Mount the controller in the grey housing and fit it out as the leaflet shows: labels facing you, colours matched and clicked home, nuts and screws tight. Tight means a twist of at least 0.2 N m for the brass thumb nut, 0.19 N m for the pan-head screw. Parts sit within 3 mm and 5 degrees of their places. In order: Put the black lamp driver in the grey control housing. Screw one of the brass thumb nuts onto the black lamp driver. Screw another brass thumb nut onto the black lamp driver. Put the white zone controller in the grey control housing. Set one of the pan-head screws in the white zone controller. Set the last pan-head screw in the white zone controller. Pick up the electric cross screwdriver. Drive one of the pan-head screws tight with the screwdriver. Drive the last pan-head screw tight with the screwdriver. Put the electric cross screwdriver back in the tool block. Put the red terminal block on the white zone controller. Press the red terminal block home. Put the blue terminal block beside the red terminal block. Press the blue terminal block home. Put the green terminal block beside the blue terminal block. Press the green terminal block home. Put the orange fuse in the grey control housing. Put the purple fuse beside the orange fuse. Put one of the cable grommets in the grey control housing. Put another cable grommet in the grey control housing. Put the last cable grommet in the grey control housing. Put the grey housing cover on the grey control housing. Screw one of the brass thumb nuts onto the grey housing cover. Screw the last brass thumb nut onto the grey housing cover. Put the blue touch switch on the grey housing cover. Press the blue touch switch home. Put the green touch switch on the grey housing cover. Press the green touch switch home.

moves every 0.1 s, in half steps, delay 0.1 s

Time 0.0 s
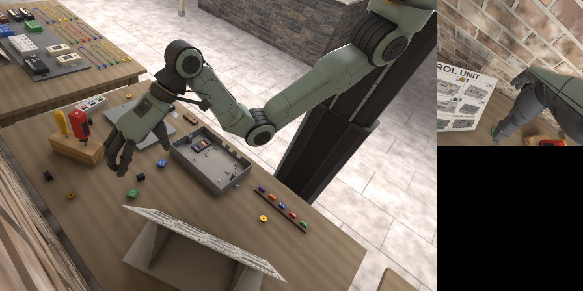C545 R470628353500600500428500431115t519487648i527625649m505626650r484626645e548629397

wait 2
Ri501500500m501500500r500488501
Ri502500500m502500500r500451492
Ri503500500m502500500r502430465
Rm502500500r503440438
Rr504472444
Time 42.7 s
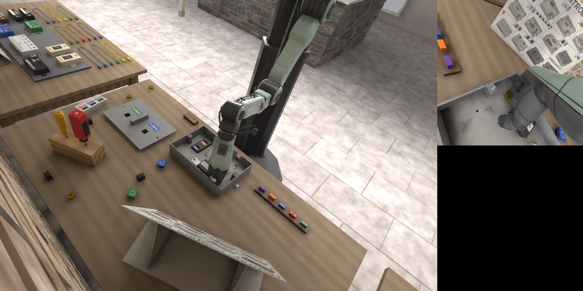C545 R531699405503599517477517404045t520514649i518603650m508553590r487549580e580655494

R506500548i501492500
R526500535
R537500513i502493500
R536500488i501500500
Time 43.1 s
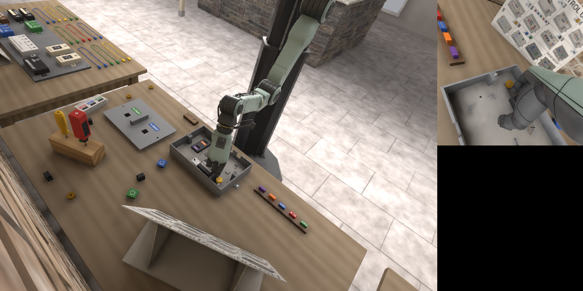C545 R531699413503599516477517404042t520514649i519597650m508553590r487549580e582659500

R531502471i500502500
R511500457i500504500
R494500452i499507501
R475500467i499511501
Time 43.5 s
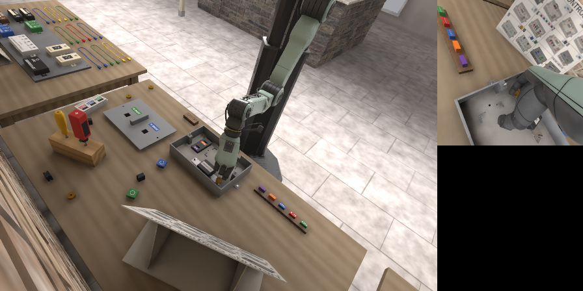C545 R537700408504598517478518404039t520514649i521590649m508553590r487549580e584659497

R463500489i498511500
R460500513
R467498527i498502500
R486498542i499499500
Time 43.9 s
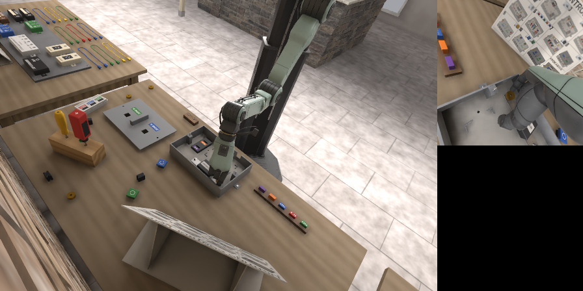C545 R531700404504598517478518404045t520514649i519604650m508553590r487549580e580655494

R508500547i500496500
R525502533i501493500
R535500511i502492500
R538500488i502494500
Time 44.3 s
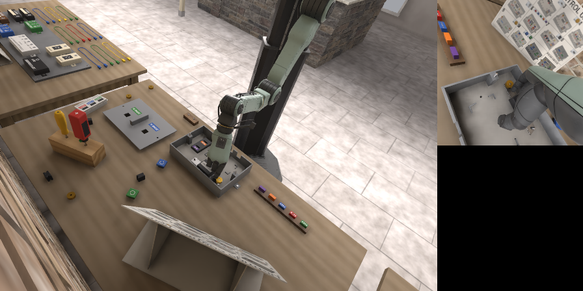C545 R531699413503599516477517404045t520514649i517603649m508553590r487549580e582659500

R534502468
R515502454i501501501
R496500450
R475500467i500509501
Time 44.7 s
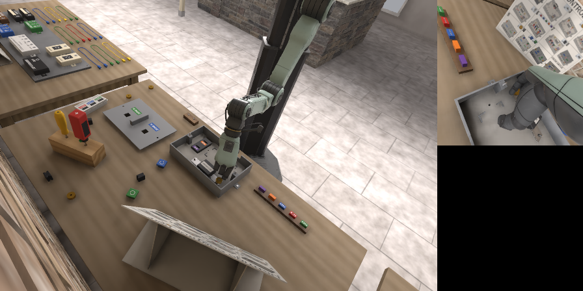C545 R537699408504598517477518404039t520513649i520590649m508553590r487549580e584659497

R463500489i499510500
R458500513i498508500
R463498528i498502500
R482498541i498497500
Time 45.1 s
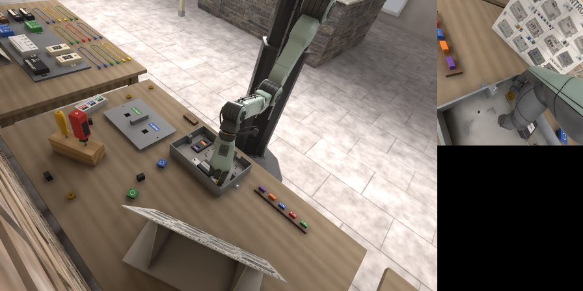C545 R531700404504598517478518404045t520514649i521604650m508553590r487549580e580655494

R504500548i499494500
R525502533i500494500
R539500510i501494500
R540500485i501497500
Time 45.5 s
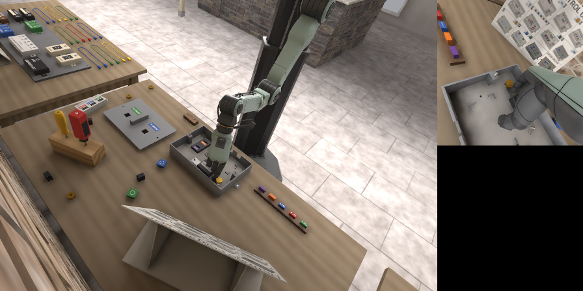C545 R531699413503599516477517404044t520514649i518600650m508553590r487549580e582659500

R534502468
R515500454i501502500
R496500450i501505500
R475498467i500509500
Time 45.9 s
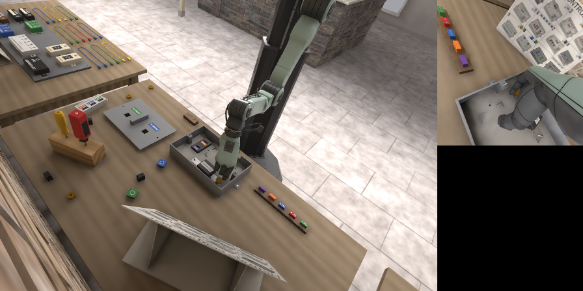C545 R538700408504598517477518404039t520513649i520591650m508553590r487549580e584659497

R459498490i499511500
R457498511i499505500
R463498528i498501500
R482500541i498497500
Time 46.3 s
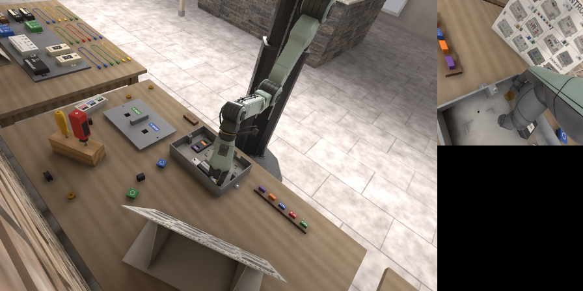C545 R531700404504598517478518404046t520514649i520605650m508553590r487549580e580655494

R506500546i499495500
R525500533i501494500
R537500511i502494501
R540500485i502497501
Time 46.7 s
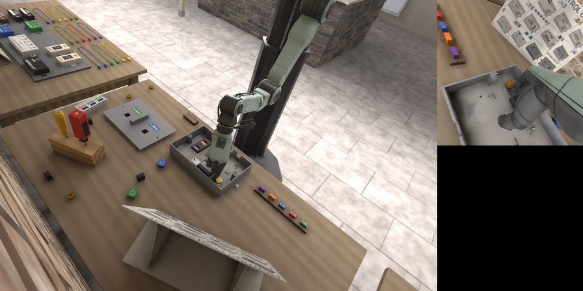C545 R531699413503599516477517404044t520514649i518601649m508553590r487549580e582659500

R534502468
R515500454
R494498450i500504500
R473498471i499504499
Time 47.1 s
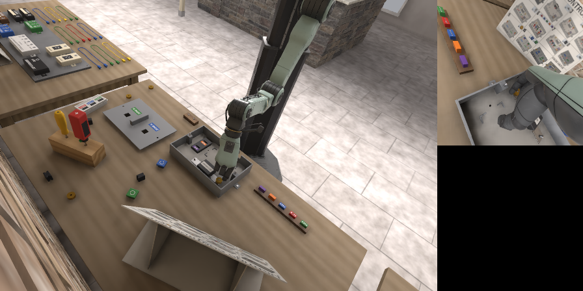C545 R538700407503598517477517404041t520513649i520595650m508553590r487549580e584659497

R463500491i499507499
R474500503i499503499
Ri499500500
hold
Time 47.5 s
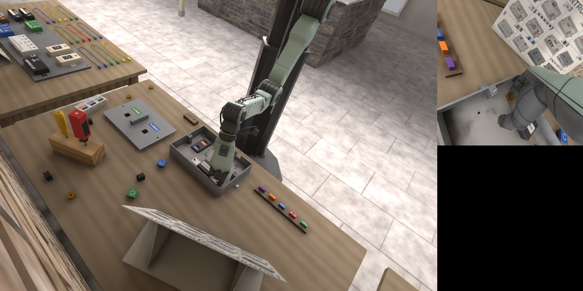C545 R532700403504598517478518404044t520514649i520602649m508553590r487549580e580655493

Ri499497500
R496500503i499496500
R484500512i500495500
R475500526i500495500
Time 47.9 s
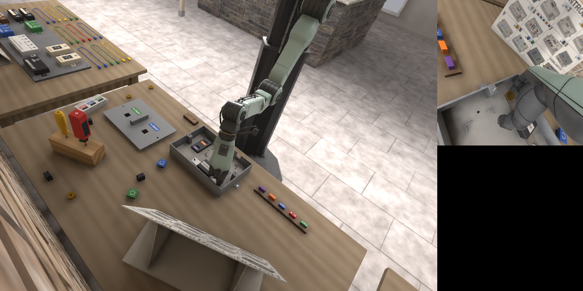C545 R532699404504599517478517404045t520514649i519603650m508553590r487549580e580655493

R484500542i500493501
R506500548i501492501
R527500533
R537500511i501499500
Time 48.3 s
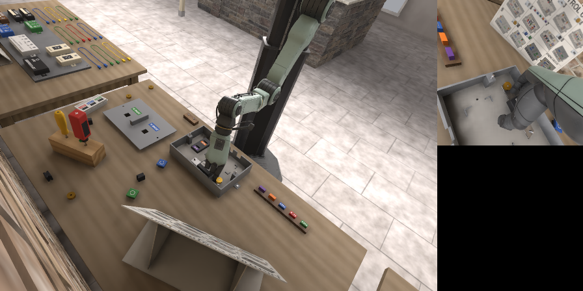C545 R529699412504599517477517404042t520514649i519598650m508553590r487549580e580658498

R538500486i500502500
R532502469i500503499
R513500456
R494498454i500506500
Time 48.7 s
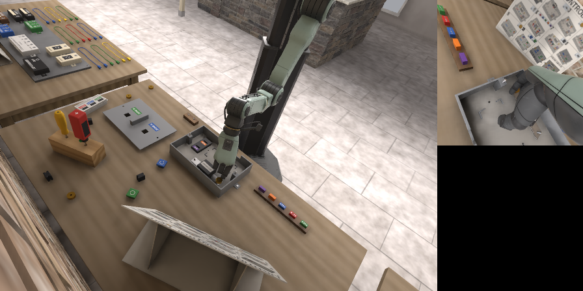C545 R537700410503598517477517404040t520514649i520593650m508553590r487549580e584660499

R475498470i499507500
R463500489i498510500
R472500502
hold
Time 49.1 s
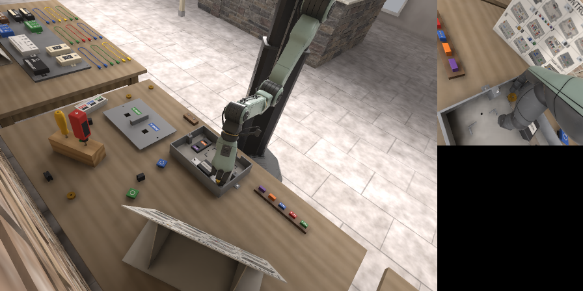C545 R533700403504598517478518404044t520514649i520602650m508553590r487549580e581655493

Ri500499500
Ri500498501
Rt500502500i500499500
R499500496496500501500t500506500
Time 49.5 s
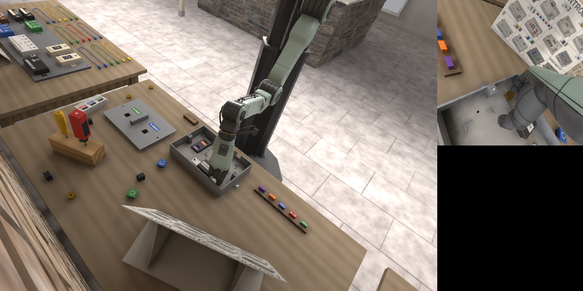C545 R532699404504598517477517404045t520514649i519603650m508553590r487549580e580655493

R499498494492500502500t500509500i501500500
R499496494490500502500t500511500
R499494494488500502500t499510500
R499496494488500502500t500501500i500498500
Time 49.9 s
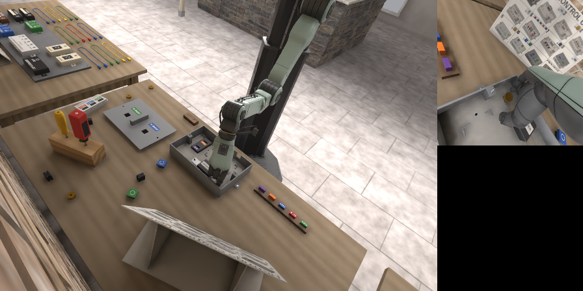C545 R531699402502599512477512403037t520522649i520603650m508553590r487549580e581656495

R498496492490500502500t500500499i500493500m500500499r500500499
R498498492490500502500t500498500i500499500m499500500r500499500
R499500494490500502500t500502500i500497500
R499502494490500502500i500496500
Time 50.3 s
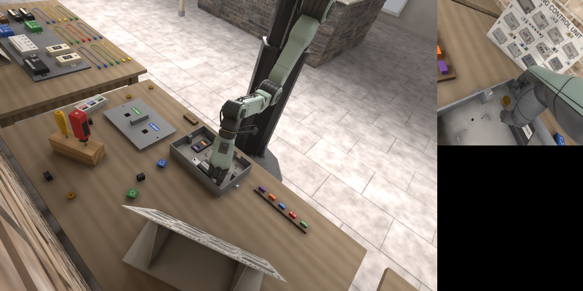C545 R531698400501600504477504403031t520525648i520598650m508553589r487549579e582658497

R496500493488500502500i500492500
R496498493488500502500t500502500i500491500m501500500r500501500
R499500494490500502500t500502500i500490500
R500510498494500501500t500502500i499494500
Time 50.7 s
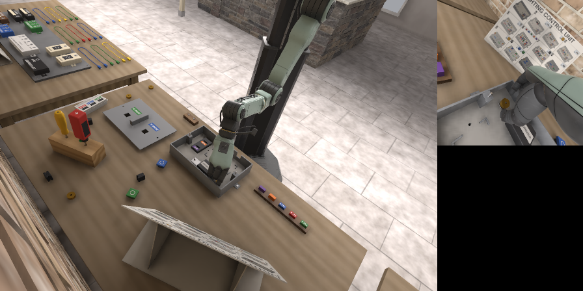C545 R530698399499600496477496403026t519527649i520591650m507553589r487548580e583660500

R500518500t500503500i500495500
R500516500t500501500i500498500
R500512500t501505499i501493499m500500498r500500498
R500506500t500501500i500498500m499500500r500499500
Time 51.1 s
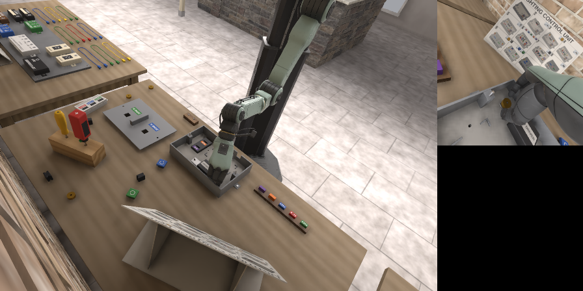C545 R530701398498600493477493403020t520529649i520584650m508553589r487549580e584660501

Rt500503499i500496499
Rt499498501i499501501m500500501r500500501
Rt500501500i500498500
Rt500499501i500501501
Rt500503500i500497500
Rt500504500i501495500
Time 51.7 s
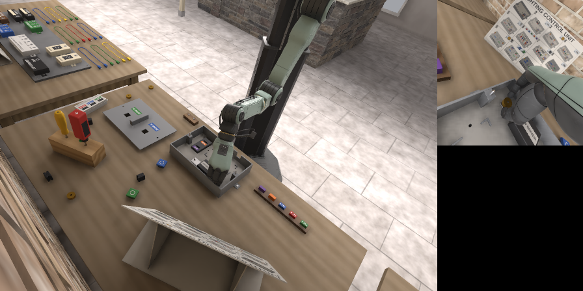C545 R530702398498600493477493403016t520531649i520581650m508553589r487548580e584660501

Rt500505500i501493500
Rt500504500i501494500
Rt500501500i500498500
Rt501512497i502487496m500500498r500500498
Rt502524492i504475491m500500496r500500496
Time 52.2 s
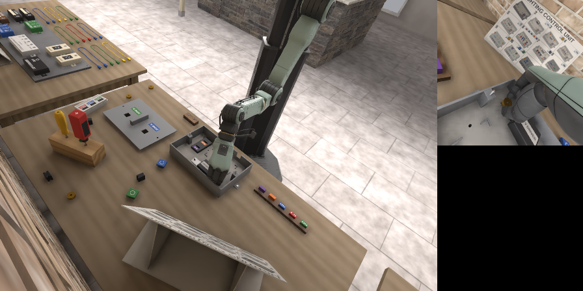C545 R530702398498600493477493403010t520535649i521576651m508553589r487548580e584660501

Rt503532488i505468486
Rm500500496r500500496
Rt504532488i504468486m500500496r500500497
Rm500500496r500500497
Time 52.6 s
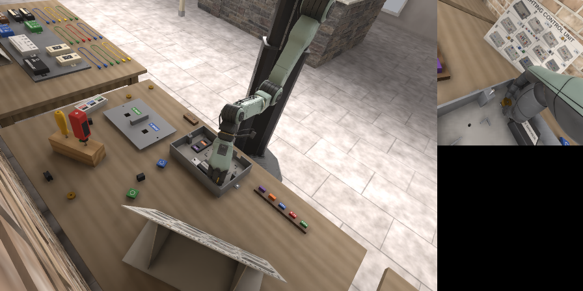C545 R530702398498600493477493403006t517538648i528574650m508553584r487549575e584660501

Rt508531488m500500496r500501497
R498500500500504500500
R498498500500516500500t509532488m500500496r500501497
R500498500500528500500
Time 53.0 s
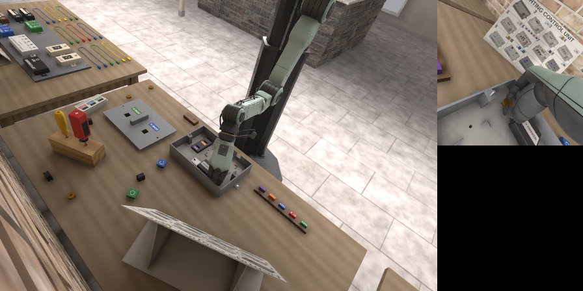C545 R530702398498600494475493403007t518537648i521574650m508553580r487550572e584660501

R500498500498534500500m500501497r500501497
R500498502498536500500
R500498500500536500500
R500498500500536502500r500501499
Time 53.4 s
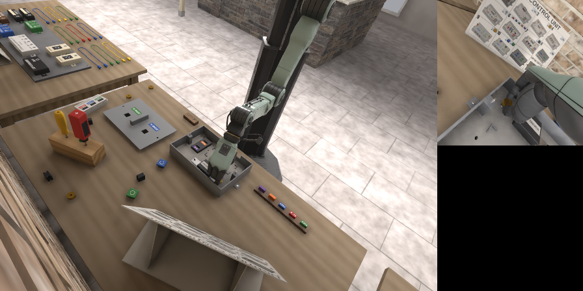C545 R530702398497600494451493413008t518537648i521574650m508554576r487551568e588662502

R500498502500536502500
R500498502500536502500
R500498500500536500500
R500498502500536500500t510532488
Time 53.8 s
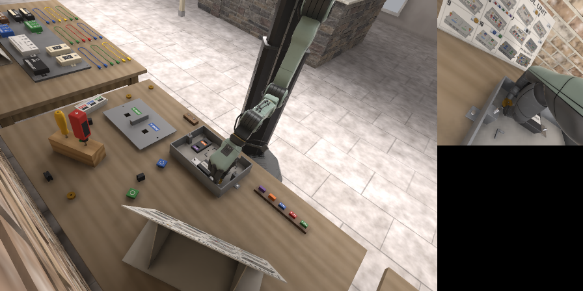C545 R531702398495600495429493430008t516537648i522574650m508554576r487551568e591662501

R500498502500536502500
R498498502500536502500
R498498502500536500500t512532488i505469487
R500498502500536500500
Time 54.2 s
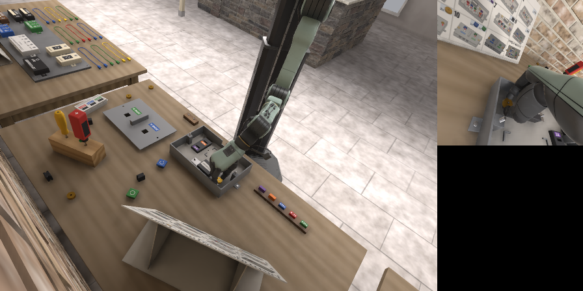C545 R530702398494600496413493451008t515537648i522574650m508554576r487551568e593661497

R500498502502536502500
R500498502502538500500t514533488
R501498504500538500500
R501498504500536500500t517533487
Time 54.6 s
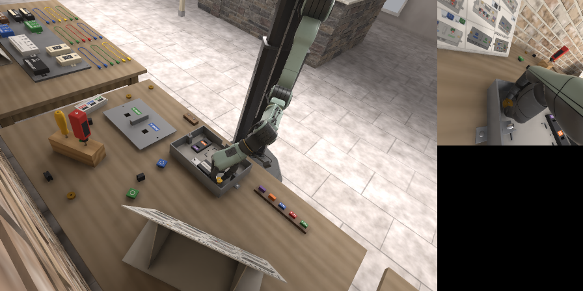C545 R530702398494600498403493476008t513537648i522574650m508554576r487551568e594658491

R501500504502536500500
R501500504502538500500
R502498498500538500500
R502498491500534500500i505471488
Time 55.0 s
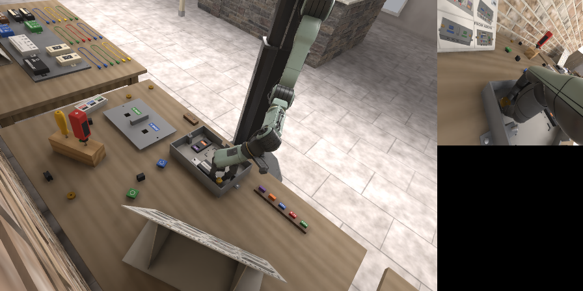C545 R530702400493600500400493504006t517538648i521573650m508554576r487551568e593654485

R502498489500520500500
hold
Rt515532487i501469486
R501498485500500500500
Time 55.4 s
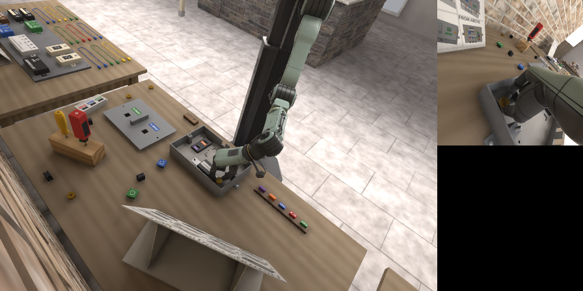C545 R530702400493600501402493516005t517539648i527572650m508554576r487551568e593650480

Rt516531488
R502498489t518531487i503471487
R500500498500500500500
hold
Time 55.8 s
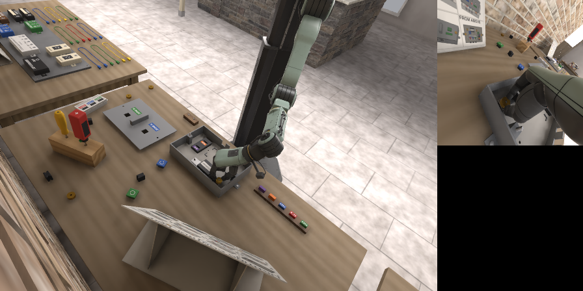C545 R530702400493600502402492516005t516539648i523572650m508554576r487551568e593650479

hold
R501502494
R500500498500500500500t519532487
hold
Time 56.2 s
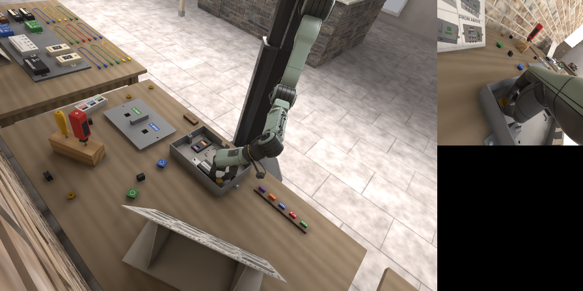C545 R530702400492600503402492516005t517539648i524572650m508554576r487551568e593650480

hold
R498500490t502529488i503472487
hold
hold
